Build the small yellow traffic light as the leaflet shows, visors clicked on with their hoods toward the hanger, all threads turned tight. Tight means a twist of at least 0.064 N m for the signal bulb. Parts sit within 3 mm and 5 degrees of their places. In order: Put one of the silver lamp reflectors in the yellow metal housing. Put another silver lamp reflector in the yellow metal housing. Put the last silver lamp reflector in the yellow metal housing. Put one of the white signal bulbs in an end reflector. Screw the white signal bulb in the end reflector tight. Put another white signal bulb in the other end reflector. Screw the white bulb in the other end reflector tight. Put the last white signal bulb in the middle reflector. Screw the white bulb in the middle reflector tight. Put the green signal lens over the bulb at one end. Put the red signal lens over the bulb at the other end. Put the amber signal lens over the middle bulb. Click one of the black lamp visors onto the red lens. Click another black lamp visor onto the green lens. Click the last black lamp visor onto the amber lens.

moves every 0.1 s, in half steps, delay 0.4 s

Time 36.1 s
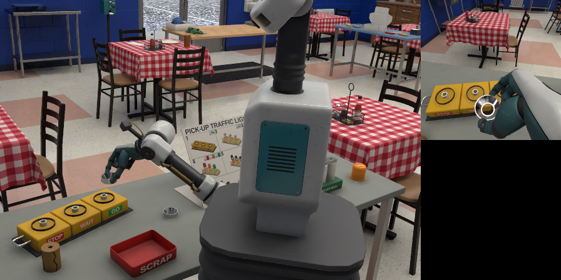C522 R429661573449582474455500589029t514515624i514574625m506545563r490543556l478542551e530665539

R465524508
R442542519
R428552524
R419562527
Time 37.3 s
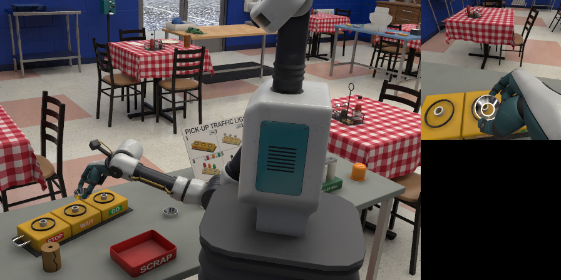C522 R401684584449582474454500589029t514515624i514574625m506545563r490543556l478542551e510657544

R502502498
hold
hold
hold
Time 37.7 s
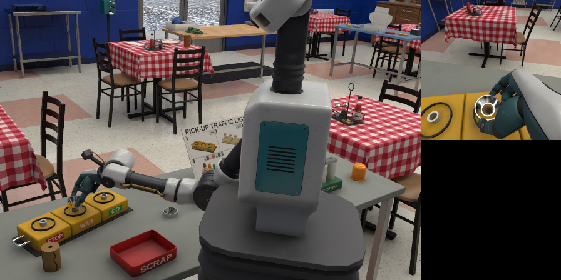C522 R398691585449582474455500589029t514515624i514574625m506545563r490543555l478542551e508656544

hold
hold
R504494500
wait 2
Rt502515498
hold
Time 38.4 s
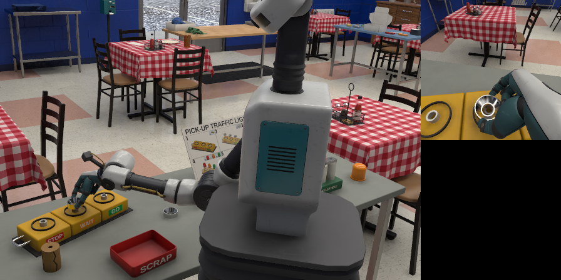C522 R398692585449582474455500589029t514515624i514574625m506545563r490543555l478542551e508656544

hold
R500498498
R498502502
R496504504
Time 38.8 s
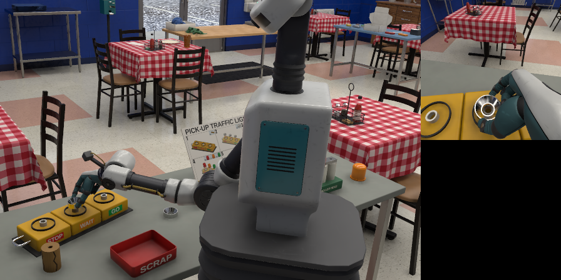C522 R398691586449582474455500589029t515515624i514574625m506545563r490543555l478542551e508656544

R498506504
R500506500
R502508498
R502508498
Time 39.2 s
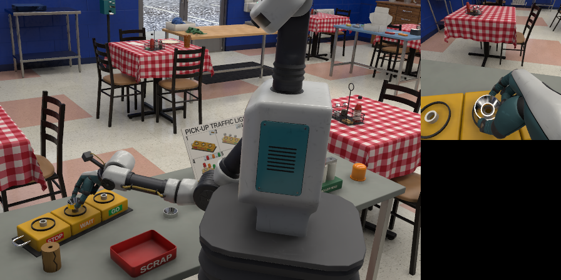C522 R398692586449582474455500589029t515515624i514574625m506545563r490543555l478542551e508656544

R502508498
R502508498
R502508496
R502508496
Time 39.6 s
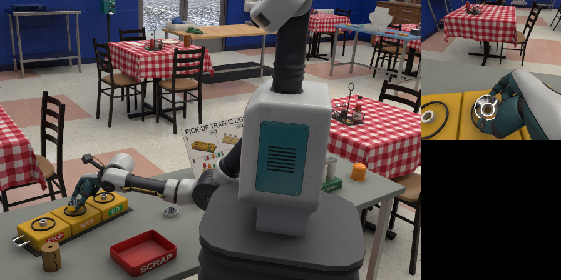C522 R397695587449582474455500589029t515515624i514574625m506545563r490543555l478542551e507656544

R502504498
R502500498
hold
hold
